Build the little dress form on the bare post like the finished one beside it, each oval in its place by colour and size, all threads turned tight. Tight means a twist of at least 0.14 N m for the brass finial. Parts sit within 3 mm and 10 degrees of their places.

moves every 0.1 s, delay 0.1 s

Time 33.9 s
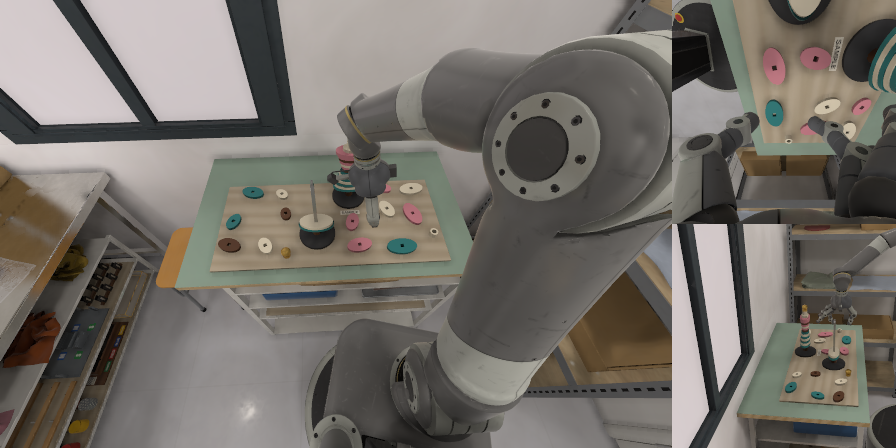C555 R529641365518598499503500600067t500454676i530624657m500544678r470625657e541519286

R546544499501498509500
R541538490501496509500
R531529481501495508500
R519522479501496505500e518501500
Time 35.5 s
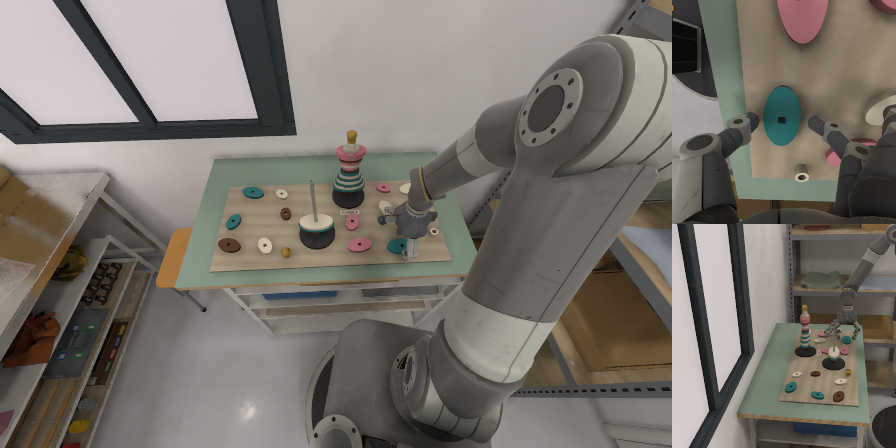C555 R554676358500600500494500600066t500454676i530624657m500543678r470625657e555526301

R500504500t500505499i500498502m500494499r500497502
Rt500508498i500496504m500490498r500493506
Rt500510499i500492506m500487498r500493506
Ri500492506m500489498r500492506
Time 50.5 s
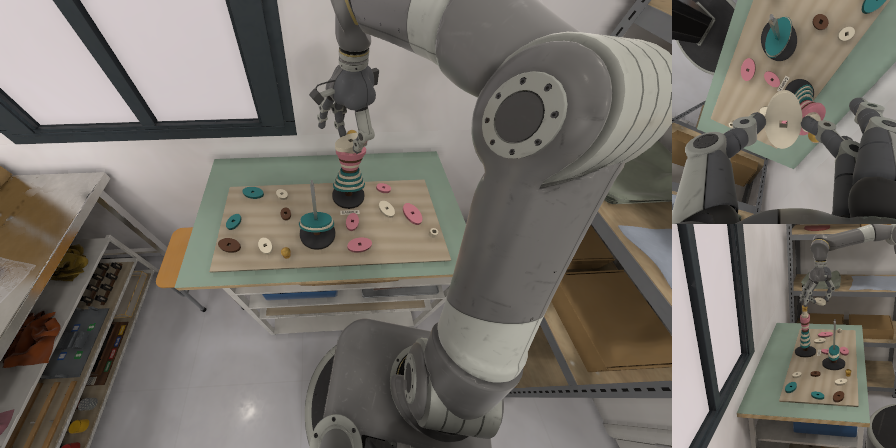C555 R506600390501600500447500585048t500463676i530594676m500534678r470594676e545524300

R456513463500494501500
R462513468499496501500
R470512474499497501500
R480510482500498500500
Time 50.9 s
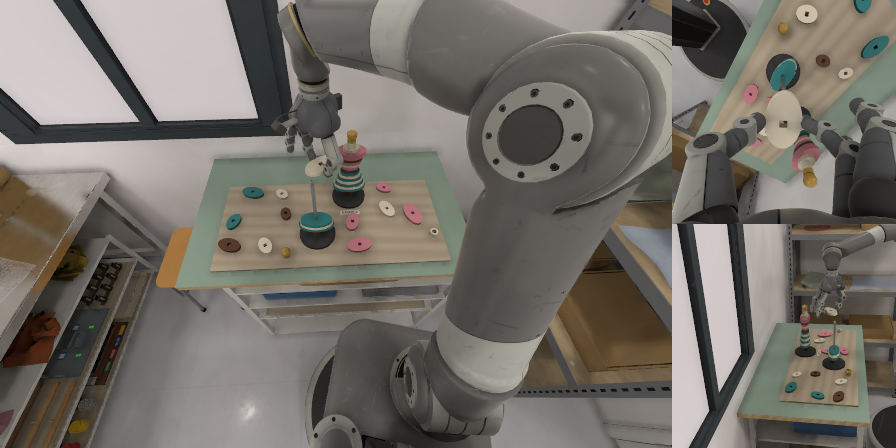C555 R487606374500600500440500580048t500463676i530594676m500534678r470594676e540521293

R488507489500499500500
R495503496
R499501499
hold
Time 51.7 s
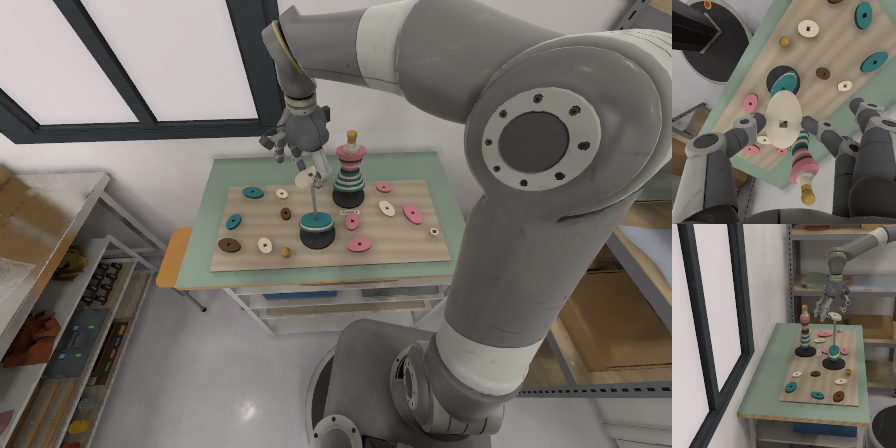C555 R483610370500600500438500578048t500463676i530594676m500534678r470594676e539521291

R500510499
R500511500
R500511500
R500508500
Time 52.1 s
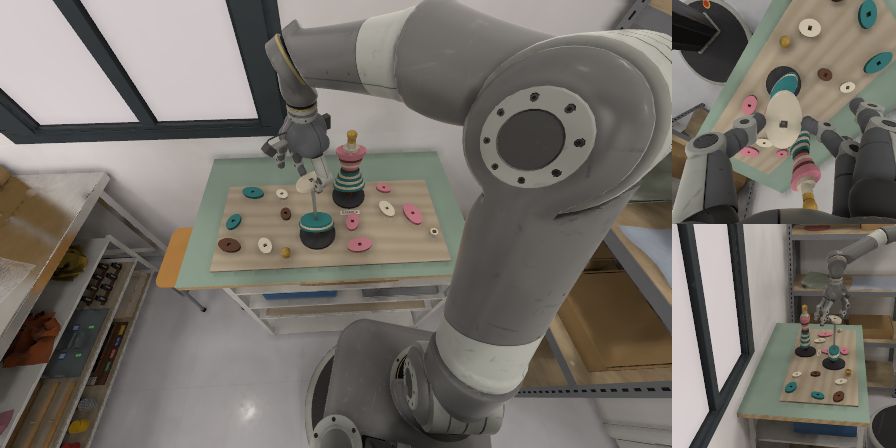C555 R483615369500600500438500578048t500463676i530594676m500534678r470594676e539521292

R500506500500502500500
R501505500500510499500
R501504501500520499500
R501502500500531500500
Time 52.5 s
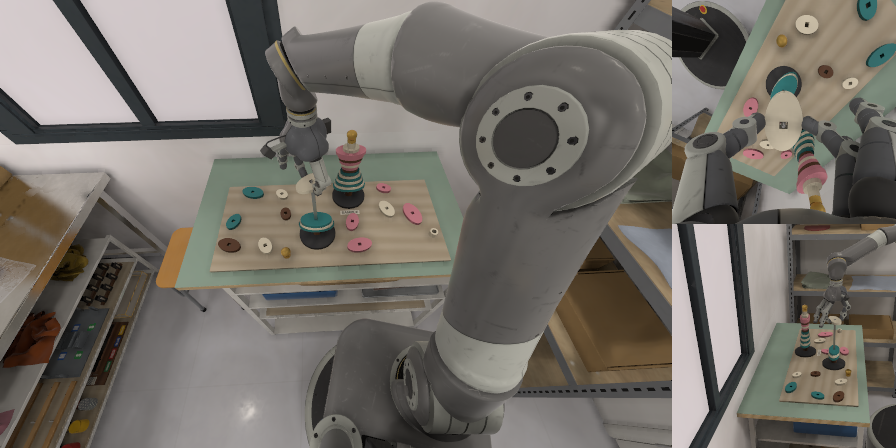C555 R483616370500600500447500585048t500463675i530594676m500534677r470594676e539521292

R501502500500536500500
R501503500500530500500
R501505499500520500500
R501507499500510500500
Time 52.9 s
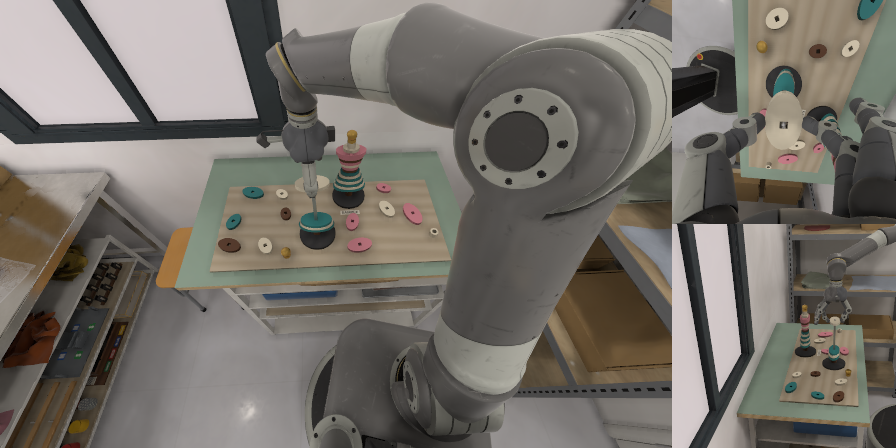C555 R483617370500600500490500600048t500463675i530594676m500534677r470594676e537521291

R500509499
R500511499500500496500
R499513500500500491500
R498516500501500488500e490508519
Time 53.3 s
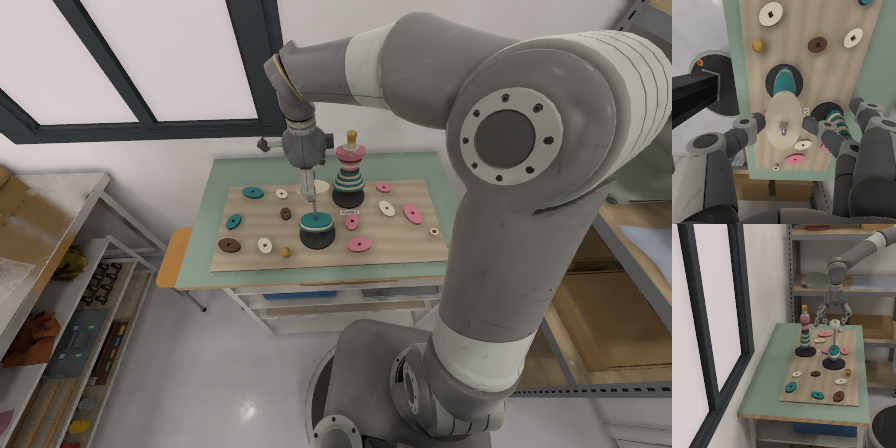C555 R483621370504600500496500600048t500463675i530594676m500534677r470594676e536522293

R498519500501500486500e486510520
R498521499501500485500
R497522499501499484500
R497521499500499485500
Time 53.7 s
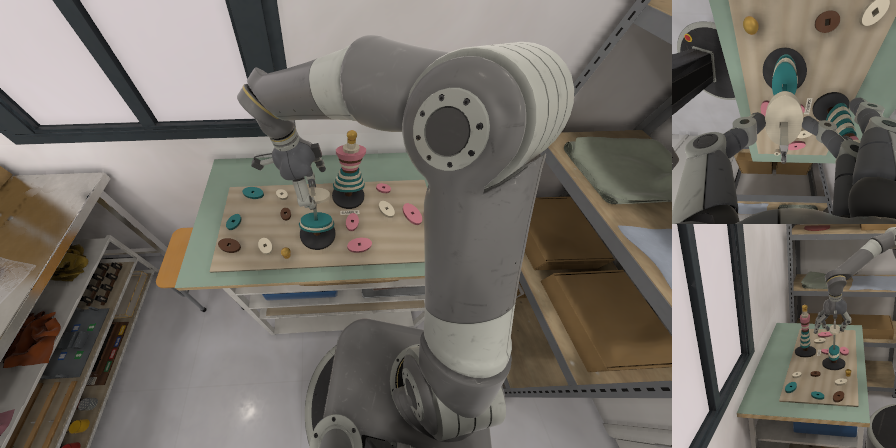C555 R482631370528596501496500600048t500463675i530594676m500534677r470594676e527528304

R498521500500500487500
R499521500501500489500
R499523499501500492500
R500528499500500496500
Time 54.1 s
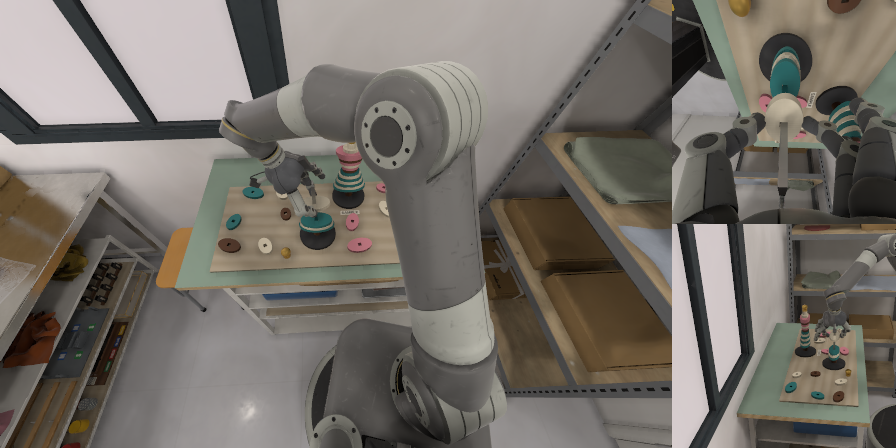C555 R482639370543590502496500600048t500463675i530594676m500534677r470594676e520533309

R501534500
R500530500
R500521499
R501513499
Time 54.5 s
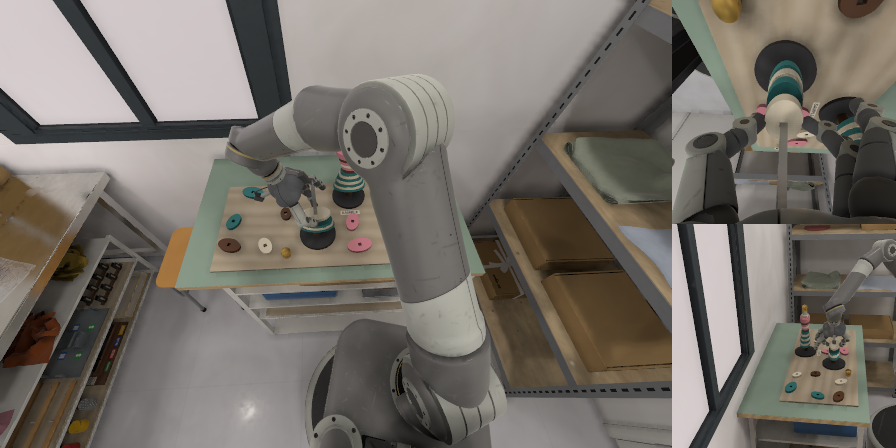C555 R482652370545589501496500600048t500463675i530594676m500534677r470594676e516539314

R501509499
R500507500500500500500
R500505500t500505499m500491498
Rt500502500m500497500
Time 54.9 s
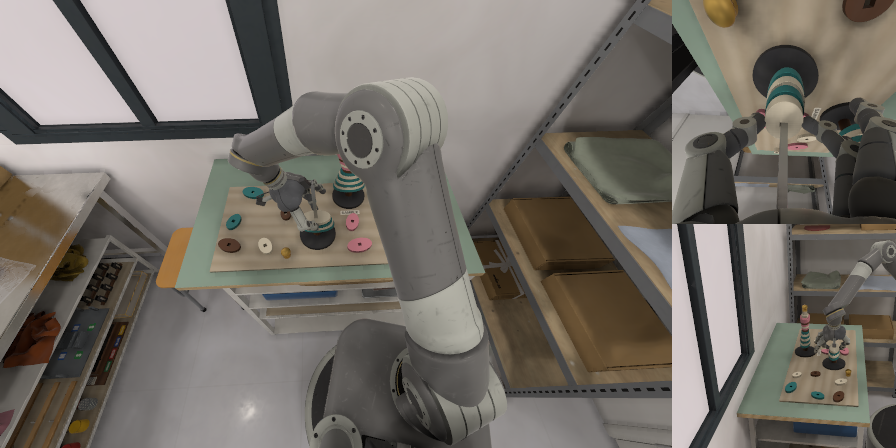C555 R482656370545589502496500600048t500463675i530594676m500534677r470594676e515540316

R500501499t500499500m500501500
Rt500498500m500502500
R500501500t500496500m500503500
Rt500495500m500504500
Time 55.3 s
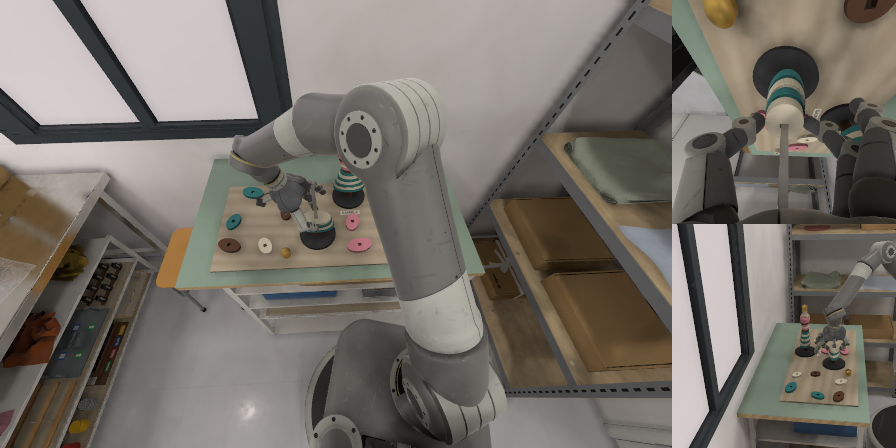C555 R482656369545589502496500600052t500462675i530594676m500537678r470594676e515540316

Ri500504498r500504498
Ri500513493r500513493
R498498500t500498500i500517491m500502500r500522488
R493495500i500521488
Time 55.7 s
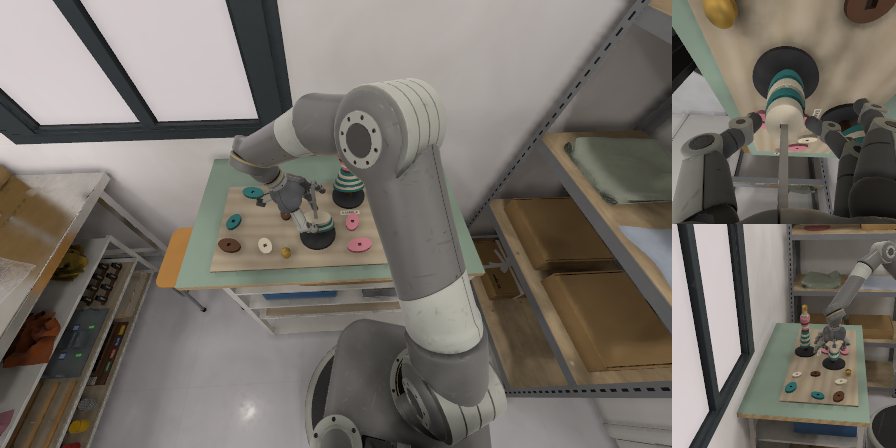C555 R482657369545589502496500600059t500458675i530601672m500540678r470602672e515541317

R486490502500502501500i500514491r500512492
R479482507500505502500i500511491r500510492
R472475513500507504500i500507494r500508493
R465471520500510507500i500506495r500506495e493512509
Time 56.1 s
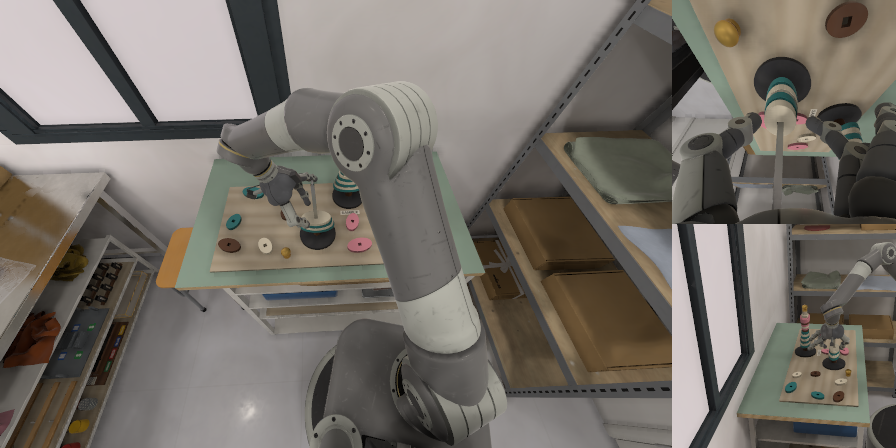C555 R472649373542591499503500600061t500457675i530621660m500541678r470621659e512542317

R458477525501510510500e491517514
R453491527501508513500r500502499
R451504525502505516500
R454512525503505519500
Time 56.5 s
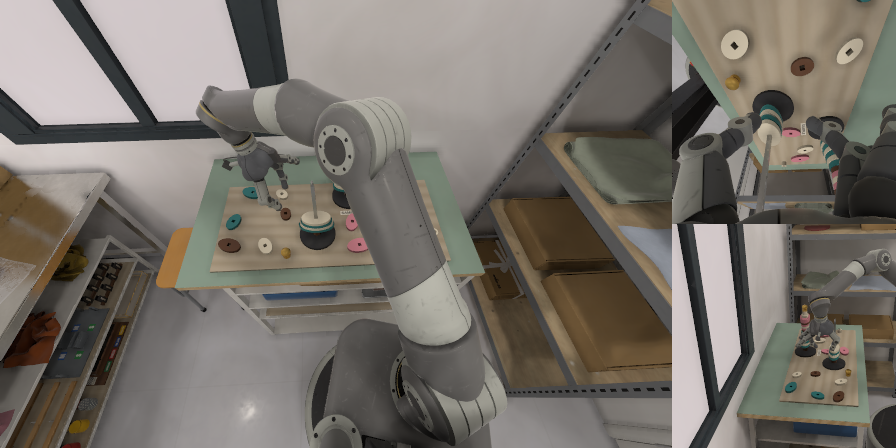C555 R451644383524597496515501599061t500457675i530624657m500541678r470625656e507551324

R460515525504505519500
R467515525504505516500
R474513520503504511500
R484509515502502506500
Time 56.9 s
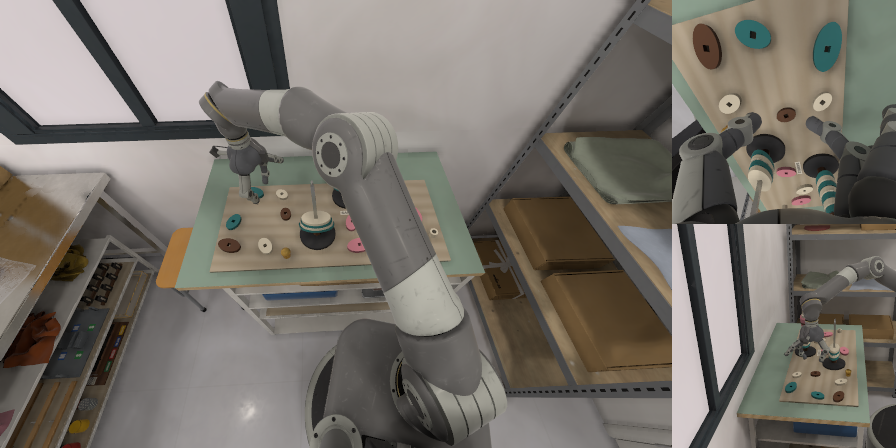C555 R436650394503600499522500598061t500457675i530624657m500541678r470625657e506559330

R492505510501501503500
hold
hold
hold
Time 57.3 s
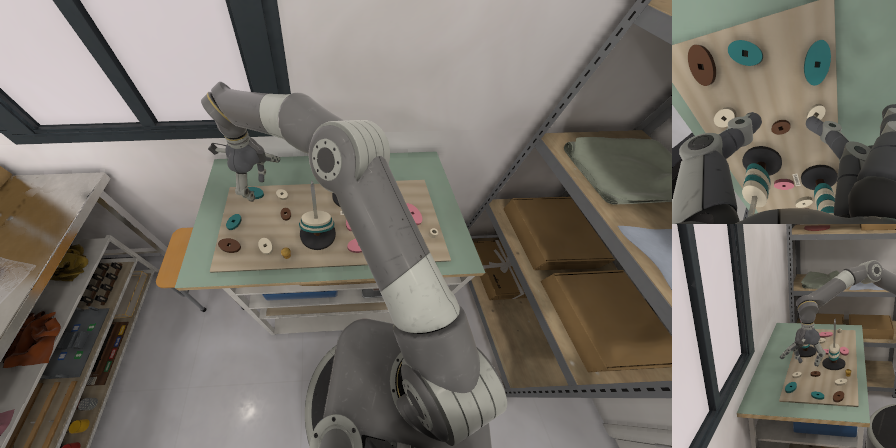C555 R434651396500600499523500597061t500457675i530624657m500541678r470625657e505562331

hold
R501500501
B500500501
hold
R501500500 B500500502
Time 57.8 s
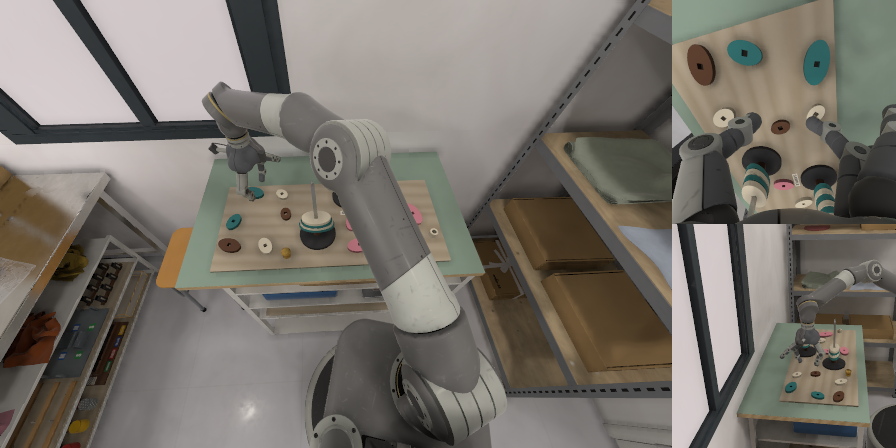C555 R434651396500600500523500597061t500457675i530624657m500541678r470625657e505562331

R502500501 B500500503
R502500501 B500500504
R502500502500501500500 B500500505
R504500502 B500500506
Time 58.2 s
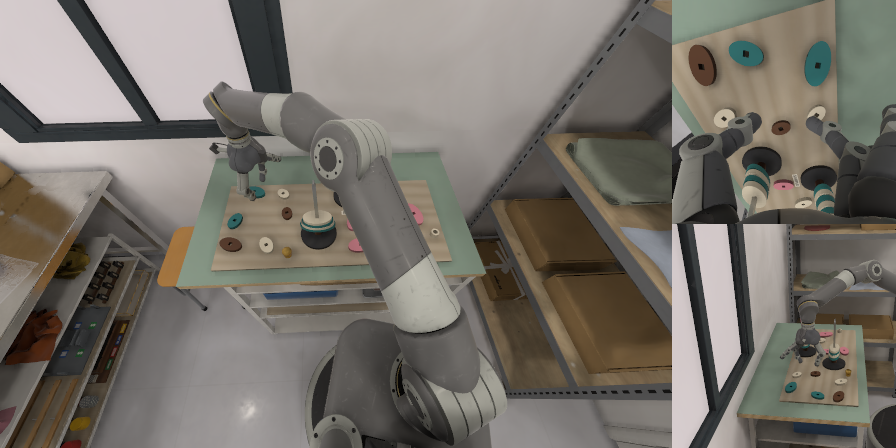C555 R434651397500600500523500597061t500457675i530624657m500541678r470625657e505562331

R505500503500501500500 B500500506
R506499504 B500500506
R507499505500501500500 B500500506
R508500505500502500500 B500500507
